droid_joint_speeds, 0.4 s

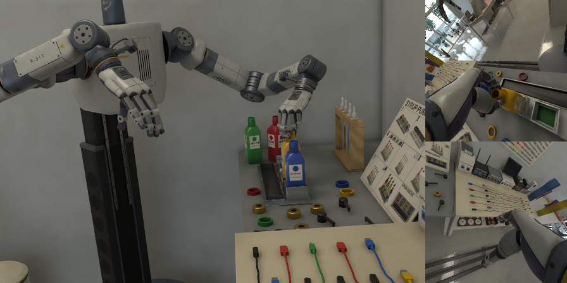R joints 73 62 -57 111 68 -80 35, 561 -279 352, 0 0 -100, 98 17 0, 96, tips 15 -12 123, 21 106 124, 4 106 125, -13 107 122, -28 104 102. L joints 25 52 -13 95 93 -94 -67, 476 326 185, 0 -4 -100, -5 100 -4, 21, tips 15 -28 125, 24 -63 126, 6 -64 125, -10 -43 56, -22 -42 51. Torso joints 736. Base. Camera 1461 -847 587, -73 63 -26, 67 74 -9

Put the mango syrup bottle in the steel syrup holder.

[0.00, 0.00, 0.00, 0.00, 0.00, 0.00, 0.00, 0.00, 0.000, 0.000, 0.000, 0.000, 0.000, 0.000, 0.000, 0.000, 0.000, 0.000, 0.000, 0.000, 0.000, 0.000, 0.000, -0.04, -0.02, -0.01, -0.02, -0.03, 0.04, -0.04, 0.94, 0.000, 0.000, 0.000, 0.000, 0.000, 0.000, 0.000, 0.000, 0.000, 0.000, 0.000, 0.000, 0.000, 0.000, 0.000, 0.000, 0.000, 0.000, 0.000]
